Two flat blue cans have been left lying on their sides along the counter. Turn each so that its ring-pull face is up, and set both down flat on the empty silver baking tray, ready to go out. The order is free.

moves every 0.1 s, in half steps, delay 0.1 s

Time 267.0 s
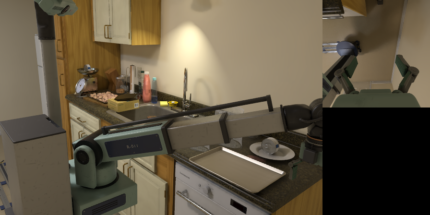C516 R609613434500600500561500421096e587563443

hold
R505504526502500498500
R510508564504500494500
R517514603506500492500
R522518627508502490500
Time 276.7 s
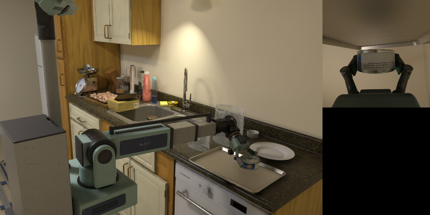C516 R603652542532556424592500539083e563620573

R500548500
R498540502
R498530502
R500516500
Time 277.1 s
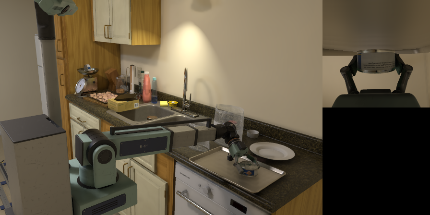C516 R603659542532555423592500539083e563626573

hold
R500506500
hold
hold
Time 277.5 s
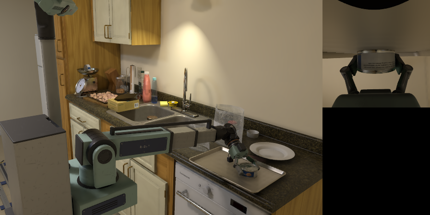C516 R603660542532555423592501539083e563626573

R500506500502500498512
hold
hold
hold
R498484502
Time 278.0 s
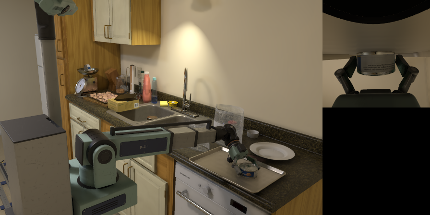C516 R603661542532556424592500539095e563627573

R496458510
R493432516504502502500
R493420522512506506500
R493426524520512509500
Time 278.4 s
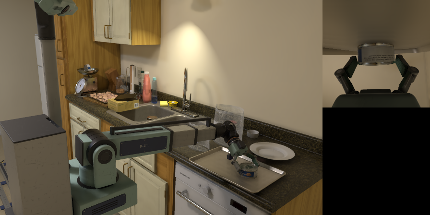C516 R602654544532557424592500539095e563618574

R493438524530518511500
R493448524536522511500
R493454524540522511500
R495454528540524511500
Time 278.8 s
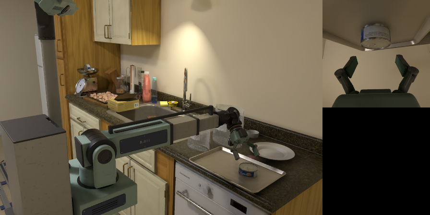C516 R601643548520571433596500529095e568602573

R495452534540524511500
R495450540540526509500
R493448544540526507500
R492448550540526505500
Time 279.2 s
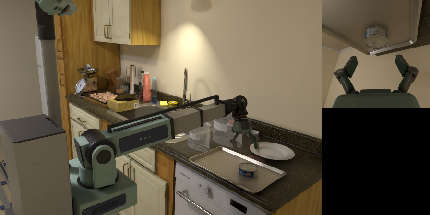C516 R600635554508586449599500515095e574588571

R488448554540528503500
R482448563540528501500
R474450569538530499500
R468450575538530499500
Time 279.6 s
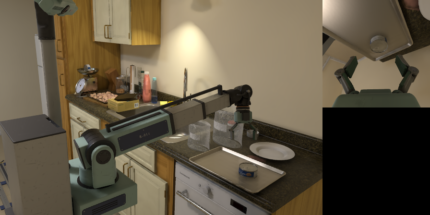C516 R597626563500595470600500499095e575576569

R461452579538530497500
R455454584538532495500
R447454586536532493500
R441456590534534491500
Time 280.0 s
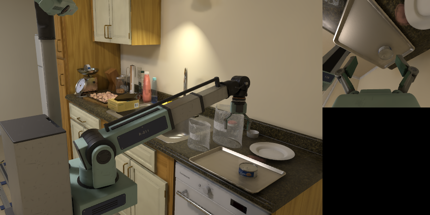C516 R592619575498599488599500484095e571570570

R435456594534534491500
R431456598534534489500
R425456601532534489500
R421456601532534487500
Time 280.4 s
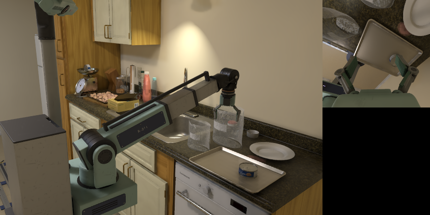C516 R580611592505599510593499462095e555562575

R417458603530536485500
R417458603529536483500
R415460603527536481500
R417462601527536481500
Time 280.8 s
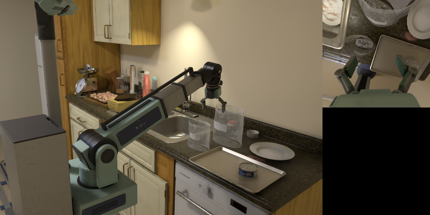C516 R566604609517596524583499444095e536559582

R417462597525534479500
R417464595525534477500
R419466591525534475500
R434472574521528479500
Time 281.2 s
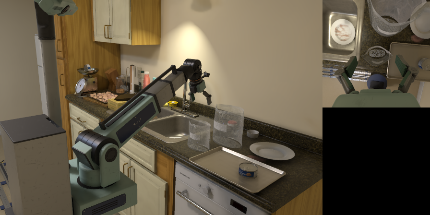C516 R552597625534588532569499428095e515558591

R459482545514518488500
hold
hold
hold
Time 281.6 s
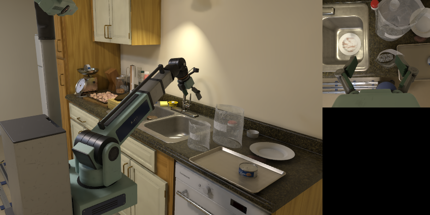C516 R545594633544583534561500421095e507558595

hold
E507498
E528493
E560486
E594478
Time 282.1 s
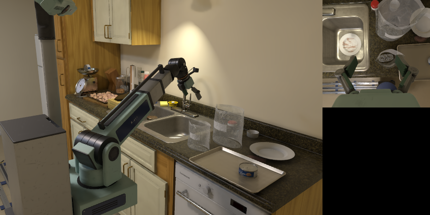C516 R545594633544583535561500421095e507558595

E623471
E641467
E646465
E639467
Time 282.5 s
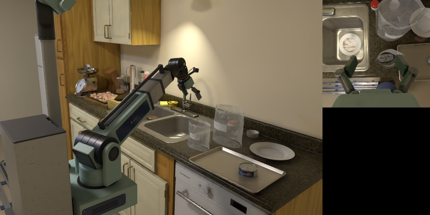C516 R545595633544583535562500421095e507558595

E619472
E588479
E552488
hold
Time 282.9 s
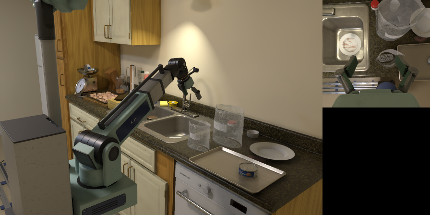C516 R545595633544583535562500421095e507558595

hold
hold
hold
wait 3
B500503500
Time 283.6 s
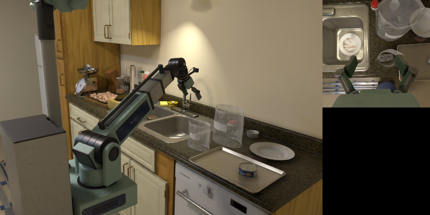C516 R545595633544583535562500421095e507558595

B500508500
B500513500
B500518500
B500523500
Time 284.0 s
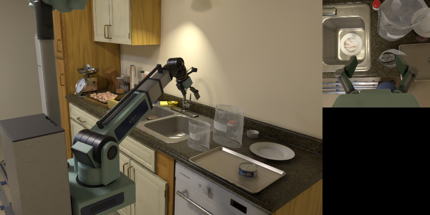C516 R542594637544583535562500421095e504558599

B500528500
B500533500
B500538500
B500542499
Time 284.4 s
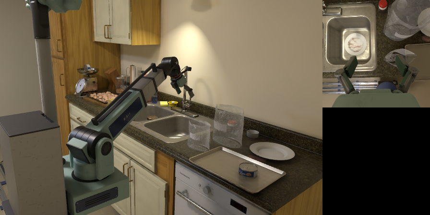C516 R534594648544583535562500421095e495558610

B500546499
B500550500
B500554500
B500558500
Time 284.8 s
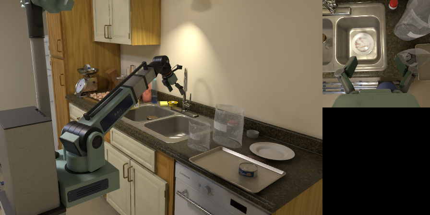C516 R521594664544583535561500421095e482558626

B500561500
B500564500
B500566499
B500569499
